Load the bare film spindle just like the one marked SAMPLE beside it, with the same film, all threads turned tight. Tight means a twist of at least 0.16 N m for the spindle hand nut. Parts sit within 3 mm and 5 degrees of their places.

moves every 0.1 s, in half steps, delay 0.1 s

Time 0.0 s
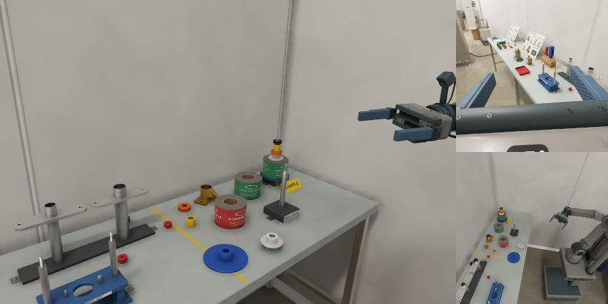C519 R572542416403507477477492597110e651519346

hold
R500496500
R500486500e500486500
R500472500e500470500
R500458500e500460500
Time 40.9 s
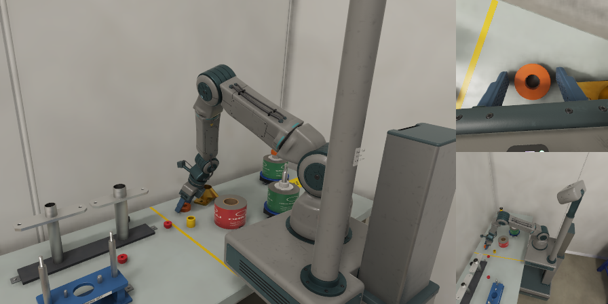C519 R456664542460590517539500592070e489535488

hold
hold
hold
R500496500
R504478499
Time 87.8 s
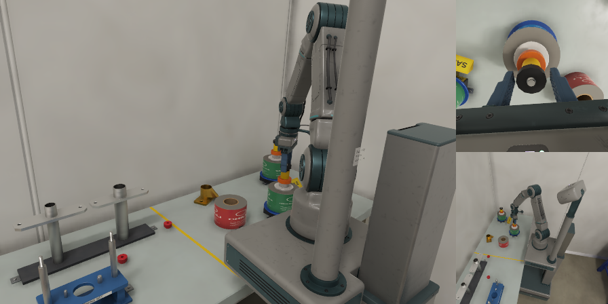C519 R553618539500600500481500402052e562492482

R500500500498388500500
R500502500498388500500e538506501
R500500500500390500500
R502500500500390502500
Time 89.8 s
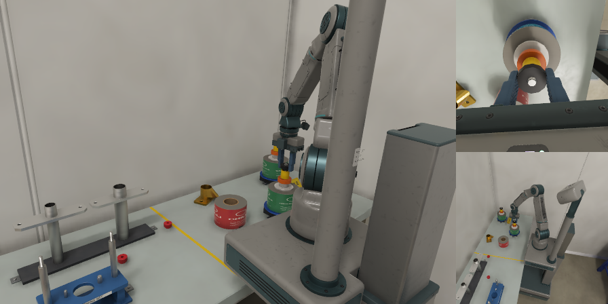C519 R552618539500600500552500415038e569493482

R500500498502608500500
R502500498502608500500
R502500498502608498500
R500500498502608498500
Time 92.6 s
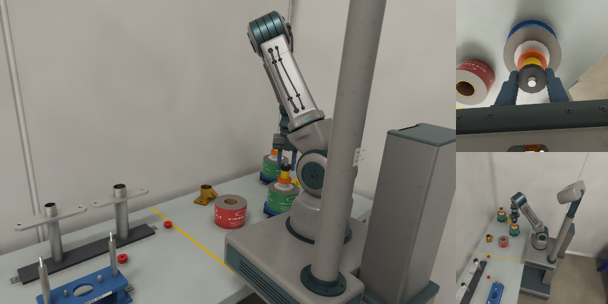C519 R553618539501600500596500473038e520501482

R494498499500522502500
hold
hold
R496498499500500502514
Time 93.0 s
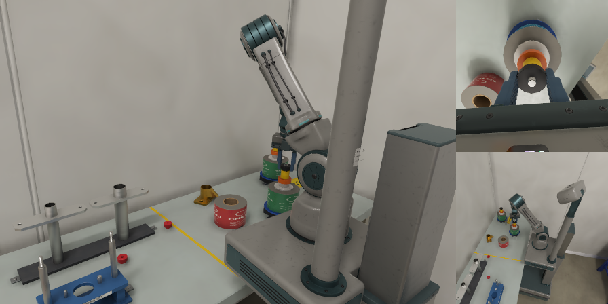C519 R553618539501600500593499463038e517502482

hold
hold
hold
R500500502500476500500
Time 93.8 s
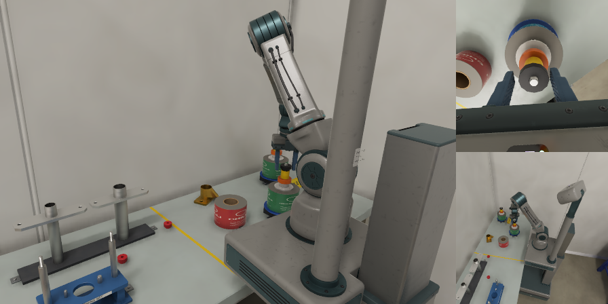C519 R553618539500600500597500523052e525498481

R500500500500394500500
R500500500500394500500
R500500500500396500500
R500500500500420500500
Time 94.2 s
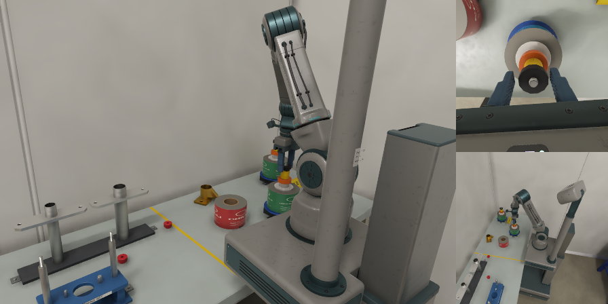C519 R552618539500600500552500585052e533495481

R500500500500460500500
hold
hold
R500500500500502500471
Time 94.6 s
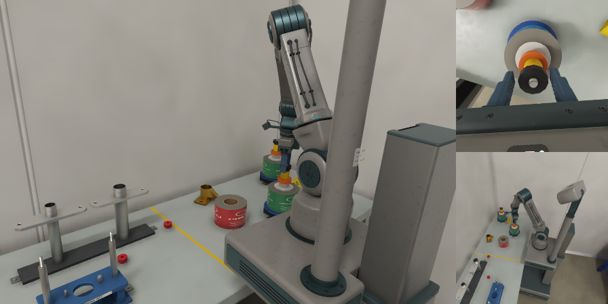C519 R552618539500600500536500593052e535495481

hold
hold
hold
R499500496498506500500
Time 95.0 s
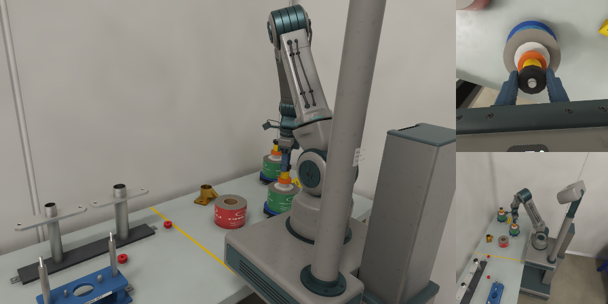C519 R553618539500600501537499593038e535495481

R499500496498540500500
R499500496498578500500
R499500496498596500500
R497500496500600502500
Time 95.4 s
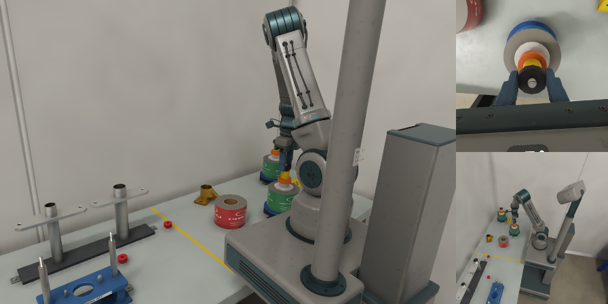C519 R553618539500600500575499567038e530496481

R497500496500600502500
R497500496498600502500
R497500494498600502500
R495500495500592502500
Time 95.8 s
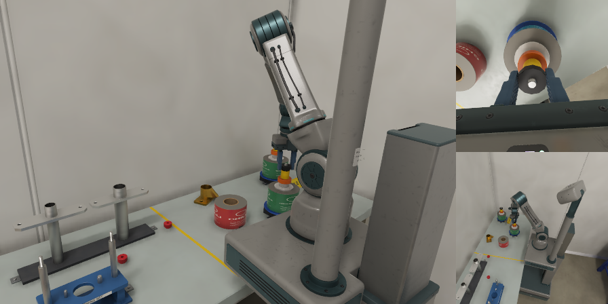C519 R553618539500600500600500500038e522500482

R495498495500560502500
hold
R495498495498508502500
hold
hold
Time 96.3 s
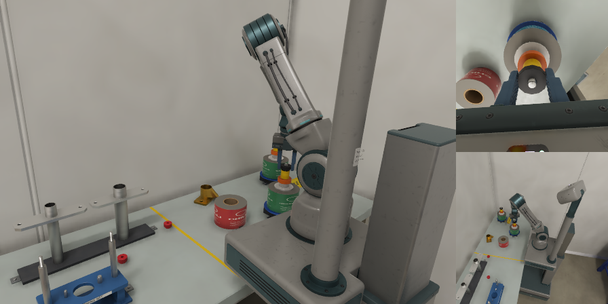C519 R553618539501600501597500477038e519502482

R493498495498508502524
hold
hold
R500500498500504500500
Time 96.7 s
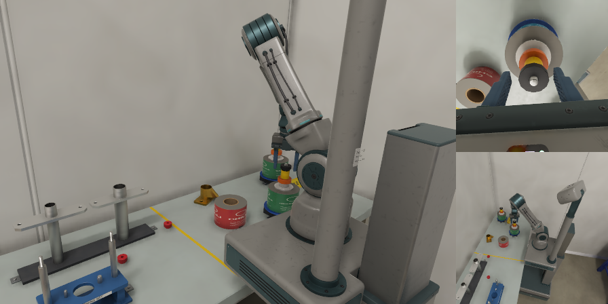C519 R552618539500600500597500474062e518502481

R502498502
R502480500
R501458496500502500505
R501436480e503470449
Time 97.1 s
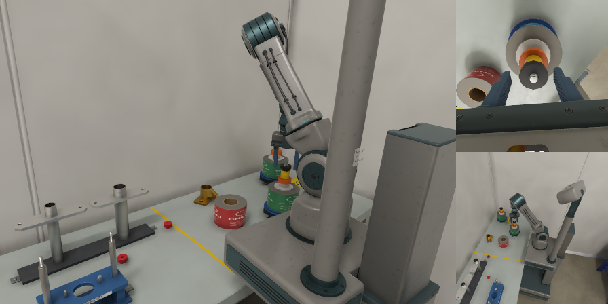C519 R553614539500600500596500473067e519500479

R501422460500500500510e487470431
R501426437e469478421
R500440427498500500503e461490421
R500458437e463500438
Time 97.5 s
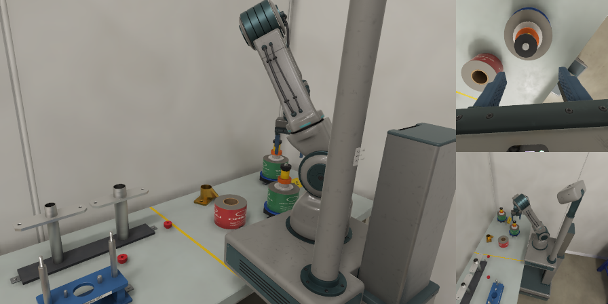C519 R553598527500600501596500473080e514494462

R500472458e466506460
R501486480e477506483
Re491504495
hold
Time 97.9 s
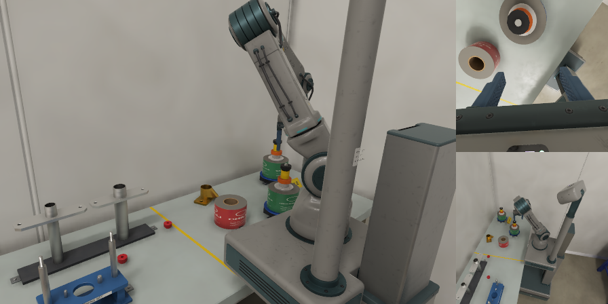C519 R553594521500600500596500473080e510495457

hold
hold
hold
hold
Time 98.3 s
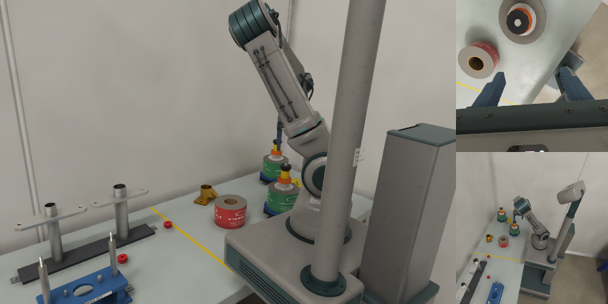C519 R553594521500600500596500473080e510495457

hold
hold
hold
hold
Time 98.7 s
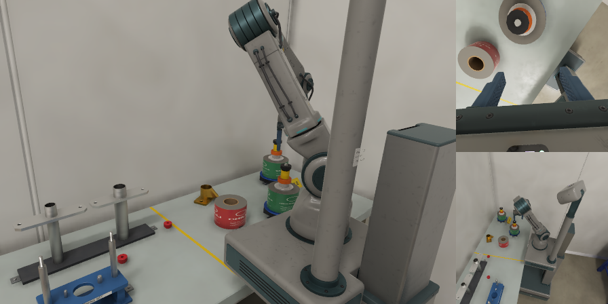C519 R553594521500600500596500473080e510495457

done
